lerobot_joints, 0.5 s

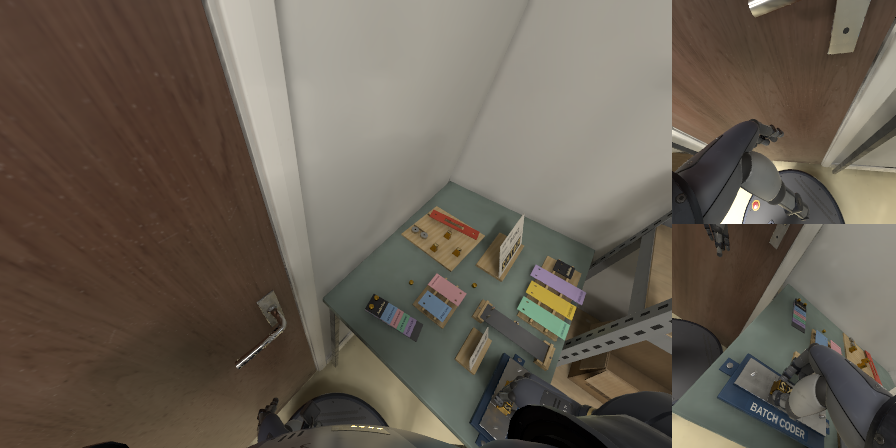R joints -50 6 49 121 77 -79 -81, 145 -383 42, 2 2 -100, 76 65 3, 3, tips 16 35 124, 16 60 126, 7 45 63, -10 43 56, -22 42 51. L joints -39 18 -53 122 125 84 -47, 166 87 -5, 29 -31 -91, -40 -90 18, 96, tips 15 12 123, 21 -106 124, 4 -106 125, -13 -107 122, -28 -104 102. Torso joints 846. Base. Camera 128 -6 696, 66 -4 -75, -7 -100 0
{"right_j1.pos": -49.9, "right_j2.pos": 6.0, "right_j3.pos": 49.0, "right_j4.pos": 121.2, "right_j5.pos": 76.8, "right_j6.pos": -79.3, "right_j7.pos": -81.3, "right_grip.pos": 3, "right_thumb_x.pos": 15.5, "right_thumb_y.pos": 34.6, "right_thumb_z.pos": 124.1, "right_index_x.pos": 15.7, "right_index_y.pos": 60.5, "right_index_z.pos": 125.7, "right_middle_x.pos": 6.5, "right_middle_y.pos": 44.8, "right_middle_z.pos": 62.5, "right_ring_x.pos": -9.7, "right_ring_y.pos": 43.0, "right_ring_z.pos": 55.8, "right_little_x.pos": -22.0, "right_little_y.pos": 41.7, "right_little_z.pos": 50.9, "left_j1.pos": -38.7, "left_j2.pos": 17.7, "left_j3.pos": -52.9, "left_j4.pos": 121.9, "left_j5.pos": 125.0, "left_j6.pos": 83.7, "left_j7.pos": -46.7, "left_grip.pos": 100, "left_thumb_x.pos": 15.1, "left_thumb_y.pos": 12.0, "left_thumb_z.pos": 123.1, "left_index_x.pos": 21.1, "left_index_y.pos": -105.6, "left_index_z.pos": 124.2, "left_middle_x.pos": 4.0, "left_middle_y.pos": -106.2, "left_middle_z.pos": 125.3, "left_ring_x.pos": -12.6, "left_ring_y.pos": -106.9, "left_ring_z.pos": 121.5, "left_little_x.pos": -28.1, "left_little_y.pos": -104.4, "left_little_z.pos": 102.2, "t1.pos": 846.5, "forward.pos": 0.0, "left.pos": 0.0, "turn_left.pos": 0.0}

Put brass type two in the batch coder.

{"right_j1.pos": -49.7, "right_j2.pos": 6.0, "right_j3.pos": 48.6, "right_j4.pos": 121.0, "right_j5.pos": 76.1, "right_j6.pos": -79.1, "right_j7.pos": -81.2, "right_grip.pos": 0, "right_thumb_x.pos": 16.9, "right_thumb_y.pos": 43.4, "right_thumb_z.pos": 121.2, "right_index_x.pos": 17.2, "right_index_y.pos": 50.3, "right_index_z.pos": 122.6, "right_middle_x.pos": 6.5, "right_middle_y.pos": 44.7, "right_middle_z.pos": 63.2, "right_ring_x.pos": -9.8, "right_ring_y.pos": 43.3, "right_ring_z.pos": 55.6, "right_little_x.pos": -21.6, "right_little_y.pos": 41.4, "right_little_z.pos": 51.4, "left_j1.pos": -38.7, "left_j2.pos": 17.7, "left_j3.pos": -52.9, "left_j4.pos": 121.9, "left_j5.pos": 125.0, "left_j6.pos": 83.7, "left_j7.pos": -46.7, "left_grip.pos": 100, "left_thumb_x.pos": 15.0, "left_thumb_y.pos": 12.0, "left_thumb_z.pos": 123.1, "left_index_x.pos": 21.1, "left_index_y.pos": -105.6, "left_index_z.pos": 124.2, "left_middle_x.pos": 3.9, "left_middle_y.pos": -106.2, "left_middle_z.pos": 125.3, "left_ring_x.pos": -12.6, "left_ring_y.pos": -106.9, "left_ring_z.pos": 121.5, "left_little_x.pos": -28.2, "left_little_y.pos": -104.4, "left_little_z.pos": 102.2, "t1.pos": 846.5, "forward.pos": 0.0, "left.pos": 0.0, "turn_left.pos": 0.0}
